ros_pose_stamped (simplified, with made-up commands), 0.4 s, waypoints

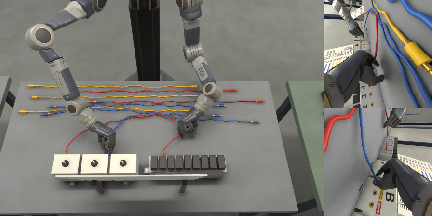R 666 -148 51, 78 5 -62, -3 100 5, 1, tips 14 35 125, 16 58 126, 7 44 66, -10 42 59, -22 41 54. L 585 205 18, 73 3 -68, -7 100 -4, 18, tips 15 -24 124, 14 -71 125, 7 -43 74, -10 -40 66, -21 -39 59. Base. Camera 1076 81 1202, -47 1 -88, 1 100 0
right_pose: {position: {x: 0.6658, y: -0.1480, z: 0.0509}, orientation: {x: -0.003, y: 0.900, z: 0.027, w: 0.435}}
right_gripper: {position: 0.0007}
right_thumb: {thumb_x: 0.0139, thumb_y: 0.0354, thumb_z: 0.1248}
right_index: {index_x: 0.0156, index_y: 0.0582, index_z: 0.1265}
right_middle: {middle_x: 0.0067, middle_y: 0.0440, middle_z: 0.0664}
right_ring: {ring_x: -0.0097, ring_y: 0.0422, ring_z: 0.0591}
right_little: {little_x: -0.0218, little_y: 0.0408, little_z: 0.0535}
left_pose: {position: {x: 0.5848, y: 0.2046, z: 0.0179}, orientation: {x: -0.042, y: 0.915, z: -0.005, w: 0.401}}
left_gripper: {position: 0.0185}
left_thumb: {thumb_x: 0.0152, thumb_y: -0.0237, thumb_z: 0.1241}
left_index: {index_x: 0.0144, index_y: -0.0708, index_z: 0.1253}
left_middle: {middle_x: 0.0069, middle_y: -0.0435, middle_z: 0.0744}
left_ring: {ring_x: -0.0099, ring_y: -0.0401, ring_z: 0.0664}
left_little: {little_x: -0.0214, little_y: -0.0393, little_z: 0.0593}
base: {forward: 0.0000, left: 0.0000, turn_left: 0.000}

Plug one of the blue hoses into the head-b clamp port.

right_pose: {position: {x: 0.6743, y: -0.1494, z: 0.0540}, orientation: {x: -0.010, y: 0.914, z: 0.032, w: 0.404}}
right_gripper: {position: 0.0000}
right_thumb: {thumb_x: 0.0146, thumb_y: 0.0432, thumb_z: 0.1226}
right_index: {index_x: 0.0168, index_y: 0.0504, index_z: 0.1241}
right_middle: {middle_x: 0.0067, middle_y: 0.0439, middle_z: 0.0661}
right_ring: {ring_x: -0.0098, ring_y: 0.0416, ring_z: 0.0594}
right_little: {little_x: -0.0216, little_y: 0.0409, little_z: 0.0534}
left_pose: {position: {x: 0.5841, y: 0.2047, z: 0.0175}, orientation: {x: -0.043, y: 0.915, z: -0.005, w: 0.401}}
left_gripper: {position: 0.0173}
left_thumb: {thumb_x: 0.0153, thumb_y: -0.0233, thumb_z: 0.1241}
left_index: {index_x: 0.0154, index_y: -0.0677, index_z: 0.1253}
left_middle: {middle_x: 0.0059, middle_y: -0.0435, middle_z: 0.0734}
left_ring: {ring_x: -0.0101, ring_y: -0.0406, ring_z: 0.0660}
left_little: {little_x: -0.0209, little_y: -0.0389, little_z: 0.0588}
base: {forward: 0.0002, left: 0.0000, turn_left: 0.000}
